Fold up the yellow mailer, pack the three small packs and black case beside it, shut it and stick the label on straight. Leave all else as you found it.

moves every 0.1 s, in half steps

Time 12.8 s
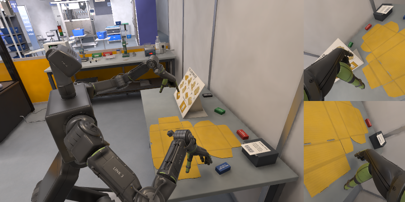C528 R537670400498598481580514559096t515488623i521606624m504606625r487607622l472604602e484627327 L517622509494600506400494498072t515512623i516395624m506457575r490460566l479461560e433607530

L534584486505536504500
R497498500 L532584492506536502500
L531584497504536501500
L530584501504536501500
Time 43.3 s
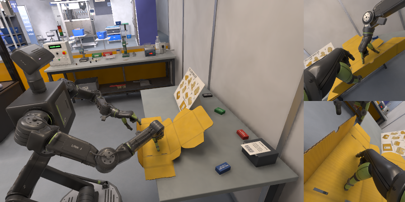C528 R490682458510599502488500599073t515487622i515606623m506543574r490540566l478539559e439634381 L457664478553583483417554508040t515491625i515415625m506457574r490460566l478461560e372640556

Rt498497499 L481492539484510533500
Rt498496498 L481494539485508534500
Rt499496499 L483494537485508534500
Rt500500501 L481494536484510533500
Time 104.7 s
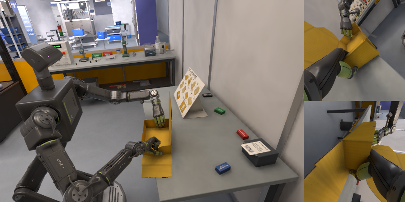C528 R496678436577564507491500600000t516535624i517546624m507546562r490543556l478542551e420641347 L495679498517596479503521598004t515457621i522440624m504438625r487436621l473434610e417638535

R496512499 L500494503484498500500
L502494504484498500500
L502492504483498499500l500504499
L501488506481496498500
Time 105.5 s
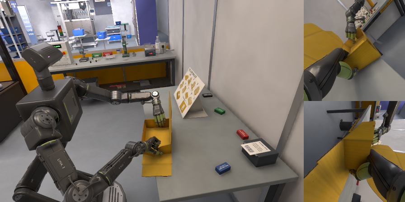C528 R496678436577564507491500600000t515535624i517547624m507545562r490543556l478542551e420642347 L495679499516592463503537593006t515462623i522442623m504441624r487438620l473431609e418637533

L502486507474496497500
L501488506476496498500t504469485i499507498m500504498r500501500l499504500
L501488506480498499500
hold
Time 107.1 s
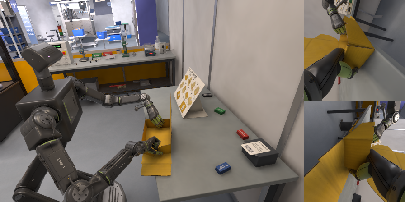C528 R496678436576564507491500600000t515535624i517546624m507545562r490543556l478542551e420641347 L496681500558581492503507600006t516460622i521440625m504439625r488437621l473434609e401649542

L498514496516494480500t499491497
L498518496510496488500t499492498l499500500
R495512496500498500500 L498526499
L500534500m501505498
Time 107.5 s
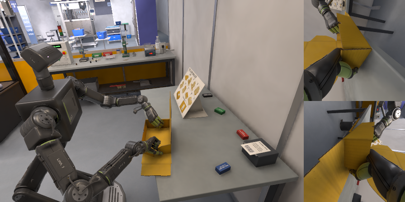C528 R496678436576564507491500600000t515535624i517547624m507545562r490543556l478542551e420642347 L496682500565576499501501600006t515460623i521440625m504439624r488438621l472434609e397651543

L500534500t502489496i500506498m500504499r500500501l500501500
Lt503488496
L499518502
R498512499 L499508502r500502499
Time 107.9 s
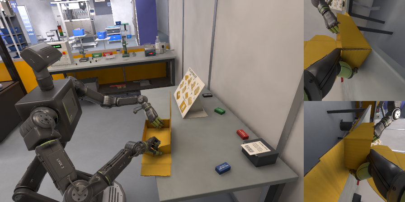C528 R495678436576564507491500600000t515535624i517546624m507545562r490543556l478542551e420642347 L496682499564577499501501600005t514460623i521441624m504439624r488437622l472435609e398651543

L500506500i500506498r500502499
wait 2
Rt507520493i502487494 Lt501494498i500503499m500502499r500501500
Rt500499500i500499500 Lt499500500i499500500m500501500r501500500
Rt500498500i499502501 Lt500502500i500498500m500498500r500498500l500498500
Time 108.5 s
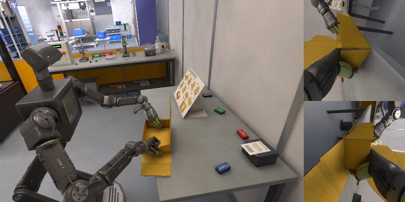C528 R495678436576564507491500600000t515535624i518547624m507545562r490543556l478542551e420642347 L496682499564577499501500600006t514460623i521440625m503439625r488438621l472435609e398651543

Rt501496500i499504501 Lt500504500i500496500m500496500r500495500l500495500
Rt501492500i498514501m500500502r500499502l500499501 Lt501513500i500489500m500490500r499490500l500489500
Rt500479500i498522500m500499508r500500504l501497503 Lt501527501i500477501m500481501r500480500l500479500
Rt500465498i498534500m500500508r500499504l500499504 Lt501535501i500469501m500475501r500473501l499476498
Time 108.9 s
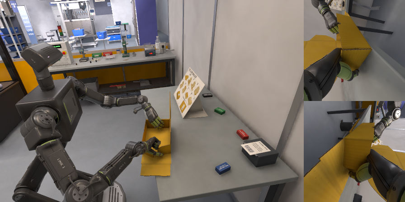C528 R496679436575565507491500600007t516527624i517554625m507545563r490543557l478541551e420641347 L496682499564577499501500600021t514469623i521433625m503433625r488431621l472427609e398651543

Rt500454495i498540500m500499507r500497504l500499503 L499506502i500477500l501484498
Rt501460492i500537499m500501503r500497504l501499506 Lm501485499r500487500
Rt499471490m500499503r500499504
Rt500495498m500500503r500501504 Lm500496500l500499500
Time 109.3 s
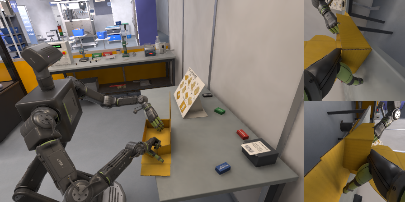C528 R495679436575565508490500600077t516480620i515600625m507544572r490540562l478539557e420641347 L496682499564577499501500600077t515499624i521406625m504408625r488406622l473407608e398651543

Rt499508503r500500502
Rt500513506r500500502 Ll499498499
Rt500512505
Rt500508503
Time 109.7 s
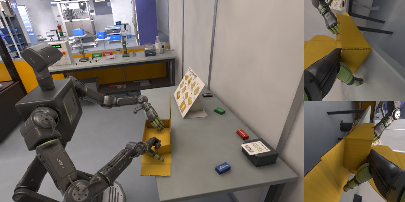C528 R495679436575565508490499600074t515486622i515605624m507544574r490540566l479539559e420641347 L496682499564577499501500600080t515500624i521406625m504406625r488405622l473407608e398651543

Rt500505502
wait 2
Rt499501500
Rt499500500
Rt499499500
Rt500498500
Rt500498500
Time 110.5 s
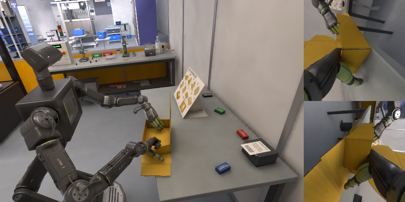C528 R496679436575565508490500600070t515490624i515605624m507544574r490540566l479539559e420641347 L496682499564577499501500600080t515500624i521406625m504406625r488405622l473408608e398651543

hold
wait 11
Rt501501500
hold
hold
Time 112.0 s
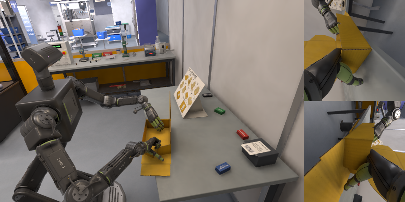C528 R496679436575565507491500600072t515487622i515605624m507544574r490540566l479539559e420641347 L496682499564577499501500600080t515500624i521406625m504406625r488405622l473408608e398651543

Rt500501500
Rt500499499
Rt500498499
Rt500497499
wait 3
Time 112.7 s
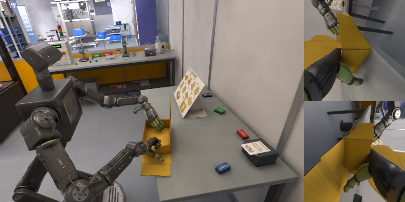C528 R496679436575565507491500600076t514483620i515605624m507544574r490540566l479539559e420641347 L496682499564577499501500600080t515500624i521406625m504406625r488405622l473408608e398651543

Rt499501500
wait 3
Rt500501500
hold
hold
Rt500501500
Rt500500501
R496490499 L492492501502500501500
R493460499 L482464500502502507500
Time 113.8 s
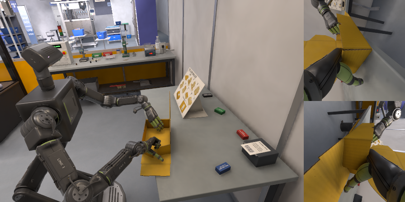C528 R495678436575566507491500600076t514483621i516605624m507544574r490540566l479539559e420641347 L495681499563578500501499600080t515500624i521406625m504406625r488405622l473408608e397651543

R490428500t501501500 L474438500500502513500
R486412499t501503502 L471424497499502520500
R481406495502502501500t501504502 L477428494501502527500
R476404488503504505500 L485436490502504532500
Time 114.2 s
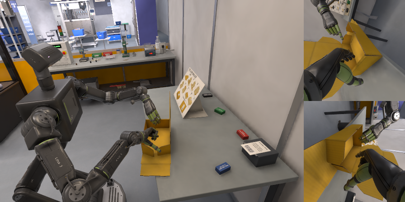C528 R492659435575565507491499600073t515487623i516605624m507544574r490540566l479539559e422635343 L490666499549587499503499600080t515500624i521406625m504406625r488405622l473408608e402644547

R472422480508506512500 L494446479501504537500
R472452474515510520500 L502456468500504538500
R474472471518512525500 L510472446503504538500
R474484469517512527500 L521488424503502538500
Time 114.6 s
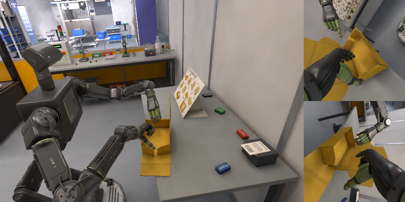C528 R486650430567574509498490599072t515487623i516605624m507544574r490540566l479539559e420629337 L490660492526596499506500600080t515500624i521406625m504406625r488405622l473408608e416635540

R475488467517514527500 L525516422502502532500
R477488468519514528500 L520550444501502521500
R476488470519514528500 L512576469500500510500
R474488471517514527500 L509588489500500503500
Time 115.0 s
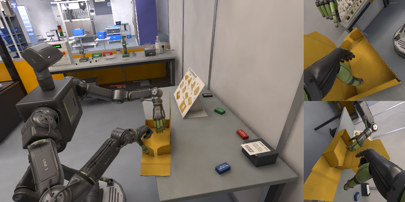C528 R480648422550585514513476596072t515487623i516605624m507544574r490540566l479539559e414625331 L494672479508600499507500600080t515500624i521406625m504406625r488405622l473408608e425632526

R476488473517514527500 L504582498
R477490471518512525500 L500564503501500498500
R476490470520512526500 L499546504503500497500
R476490470519514528500 L499534507504500498500
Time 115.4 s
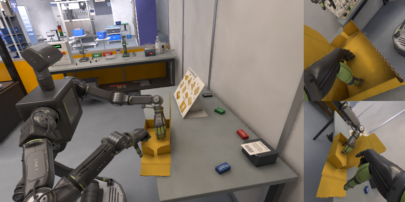C528 R474646416534591523528467590072t515487623i516605624m507544574r490540566l479539559e408620325 L495683479509600499507500600080t515500624i521406625m504406625r488405622l473408608e424636522

R476490470517514527500 L498534509508498499500
R480492468517512527500
R481494469519512528500 Lt500501500i500501501
R483494471519514528500 Lm501501500
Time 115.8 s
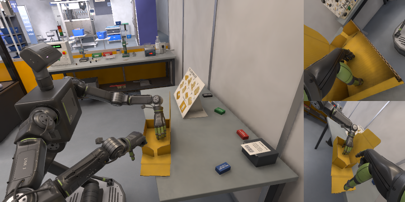C528 R468645410518593533544462582072t515487623i516605624m507544574r490540566l479539559e400613320 L495683479510600499507500600081t515500624i521405625m504405625r488405622l473408608e425635522

R486496479514510521500
R495498491 Li500502501
R501500498500502503500
hold
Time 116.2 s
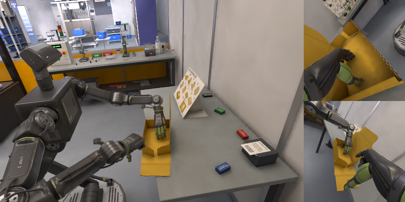C528 R467644407513592536549462578072t515487623i516605624m507544574r490540566l479539559e397609318 L495683479510600499507500600080t515500624i521405625m505406625r488405622l473408608e425635522

R503500503499500502500 Lt500501501
Li499503501
hold
Lt500502500
Lt500499500m499501500
Lt500493500i500505500m500503500
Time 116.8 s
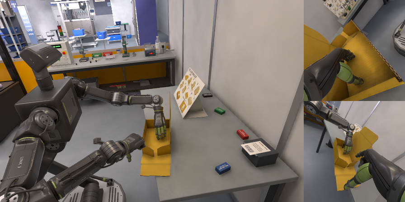C528 R467644407513592536549463579072t515487623i516605624m507544574r490540566l479539559e397609318 L495683479510600500507500600080t515500625i521405626m504406625r488405622l473408608e425635522

Lt500487501i500508501m500504500
Lt500486501i500509501
L498534506507500501500t500488500i500508501m500501500
Lt500493500i499506501m500499500
Lt500496500i499505501
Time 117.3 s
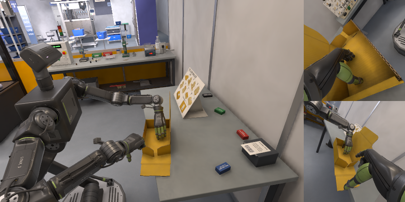C528 R467644407513592536549463579072t515487623i516605624m507544574r490540566l479539559e397609318 L495683479510600500507499600077t515498625i521404625m504408625r488405622l473408608e425635522

Lt500497500m500498500
Lt500499500i500504501
Li500503501m500498500
Lt501500500
hold
Lt500501500
Li500502500
hold
Lm500499500
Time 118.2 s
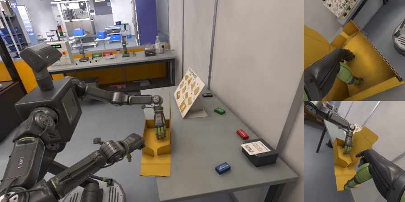C528 R467644407513592536549463579072t515487623i516605624m507544574r490540566l479539559e397609318 L495683479510600500507499600078t515499625i521405625m504407625r488405622l473408608e425635522

Lt500501500
hold
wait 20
R512508510502512507500t500511502i500484502
R522516518504526514500t500512502i500483502
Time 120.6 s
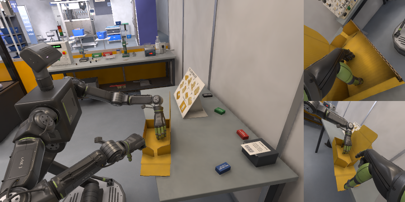C528 R468645408511592536555464575063t515493624i515597625m507544574r490540566l479539559e398610318 L495683479510600500507499600078t515499625i521405625m504406625r488405622l473408608e425635522

R525518520505532517500t500512501i500485501
R524518522505532517500t500510500i500489500
R524518522505532517500t500509500i500490500
R523518519505534517500t500511500i500496500
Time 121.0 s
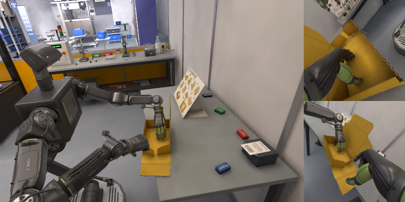C528 R472649412508592537575470558042t515506625i516581626m507544574r490540566l479539559e402616321 L495683479510600500507499600078t515499625i521405625m504406625r488405622l473408608e425635522

R523518519505534517500t500510500i500496500
R525518520505532517500i500491499m500500499r500500499
R525520520503532518500t500501500i500498500m499500500r500500499
R525518520503534515500t500503499i500495499
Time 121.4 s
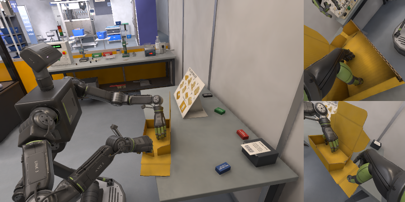C528 R476653416506592539589477540031t515514625i516575625m506544574r490540566l479539559e407624326 L495683479510600500507499600078t515499625i521405625m504406625r488405622l473408608e425635522

R523518519503534515500t500501499i500504500r500500501
R523518519505532517500t500501500
R523518519505532517500
R524520522505532517500
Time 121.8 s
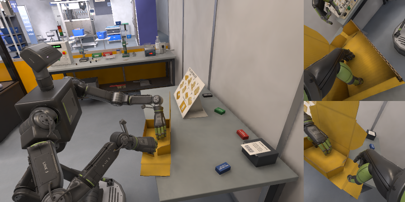C528 R481657420504591541599489513032t515514625i516579625m506544574r490540566l479539559e412633334 L495683479510600500507499600078t515499625i521405625m504406625r488405622l473408608e425635522

R524526522503532515500
R524532522503530515500
R524548522503522513500
R521560522499512507500e509526530
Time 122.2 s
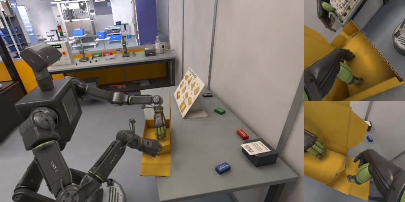C528 R486664424503590543600499495032t515514625i516579625m506544574r490540566l479539559e417640343 L495683479510600500507499600079t515499625i521405625m504406625r488405622l473408608e425635522

R516556528
R514542534500502500500
R508524540
R506508546
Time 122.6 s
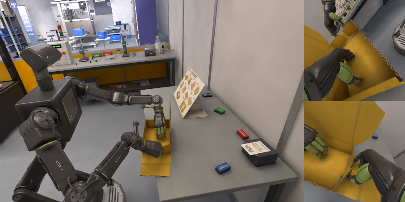C528 R488673432503591542600500493032t515514625i516579625m506544574r490540566l479539559e419645350 L495683479510600500507499600079t515499625i521405625m504406625r488405622l473408608e425635522

R507500549
R505500548
R503500531
Ri499500500
